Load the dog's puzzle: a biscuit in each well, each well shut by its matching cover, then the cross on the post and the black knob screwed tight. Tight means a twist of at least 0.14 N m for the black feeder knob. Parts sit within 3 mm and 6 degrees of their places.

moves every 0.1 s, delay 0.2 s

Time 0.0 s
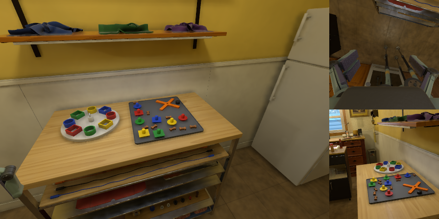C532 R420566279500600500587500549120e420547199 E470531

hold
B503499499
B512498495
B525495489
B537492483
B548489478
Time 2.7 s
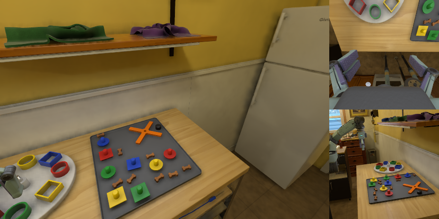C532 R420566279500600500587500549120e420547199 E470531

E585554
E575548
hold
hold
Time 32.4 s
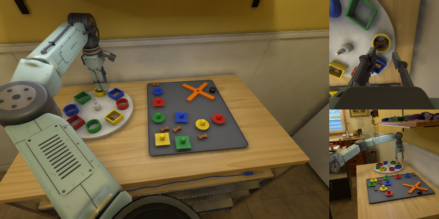C546 R435601393500600500513500599043e431555304 E493545

R561500519500543500500e524500524
R559501519500543500500e526501523
R561503519500544499500e530503527
R559504519500543500500e532506526
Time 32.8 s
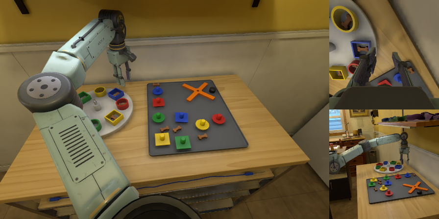C546 R456600400500600500560500580043e438556311 E493545

R557505518500540500500e534505524
R552505516500537500500e533505521
R538504512500528500500e526503515
R525503508500519500500
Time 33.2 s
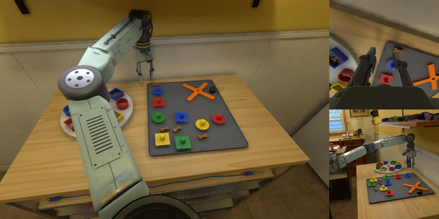C546 R483602408500600500596500527043e455558323 E493545

R511502504
hold
R500500500501500499500
hold
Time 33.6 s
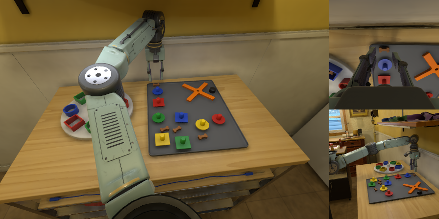C546 R489603410499600500599501510043e460558326 E493545

R500500500500500500500
hold
hold
R499502500
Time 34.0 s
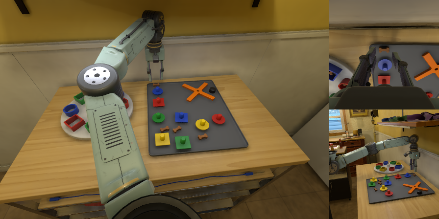C546 R489603410500600500600500510043e460559326 E493545

R499506500
R500513500500499500500
R500519500
R500519500
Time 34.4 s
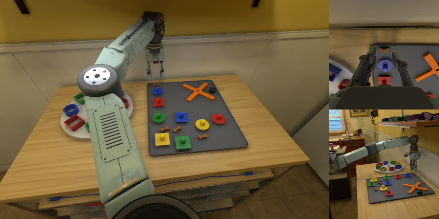C546 R489606410500600500599500510043e459560326 E493545

R499515500
R500508500
R500503500500500500489
R500501500
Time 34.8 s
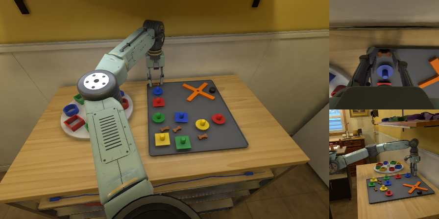C546 R489612410500600500599500511043e458563326 E493545

R500501500
hold
hold
R500493500
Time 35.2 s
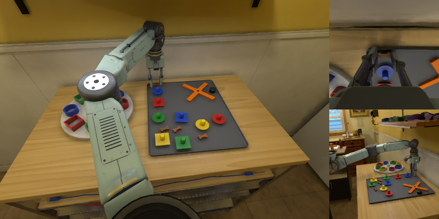C546 R489612410500600500599500511034e458563326 E493545

R497484499e501489498
R488474496500503500500
R476471491500506500500
R461478485500510499500
R448488480500513500500e464494476
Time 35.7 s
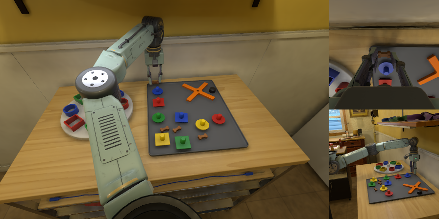C546 R486605409500600500600500508034e456559324 E493545

R441497477500514500500e461496473
R440499476499515500500
R439500476499516500500
R439500476499516500500e470503471
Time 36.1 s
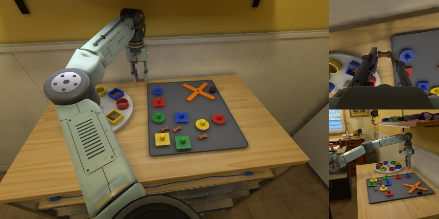C546 R465600401500600501599500490034e440557313 E493545

R440501477500515500500e473501471
R439500476500515500500e476501473
R439500476500515500500e479501475
R439500476499515501500e483501476
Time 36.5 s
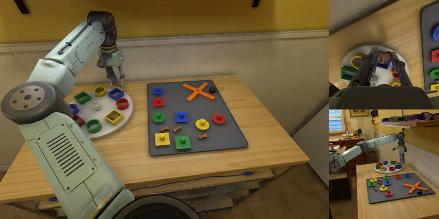C546 R440600391501600500595500468034e428558302 E493545

R442500477500515501500e485502480
R447501479500514500500e488502483
R460502484500510500500
R475503490500506501500
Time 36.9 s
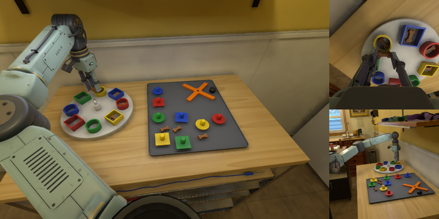C546 R416600382500600500586500449034e422559293 E493545

R489503496500503501500
R496501499
hold
hold
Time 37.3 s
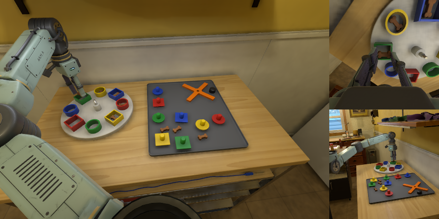C546 R406601378500600500582500442034e420560291 E493545

hold
R500503501
R500506502
R500508501
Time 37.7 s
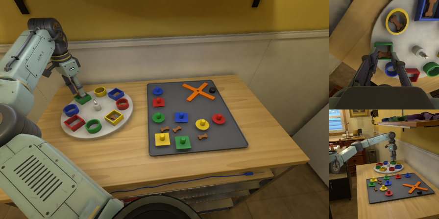C546 R406601378500600500581500442034e421560291 E493545

R500508500500500500510
R500505500500500500508
hold
hold
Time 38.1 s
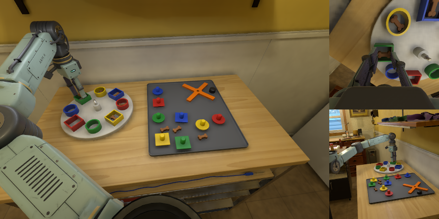C546 R406604379500600500581500442038e420562291 E493545

hold
hold
R508493499500501500500
R519487497500502500483
R536485494500503500500e498490493
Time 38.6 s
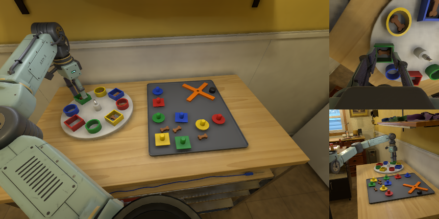C546 R406604379500600500581500442043e420561291 E493545

R550489492500504500500e497491491
R561494489500505500500e496495490
R566497486500506500500e496498492
R566500483499506499500e498499496
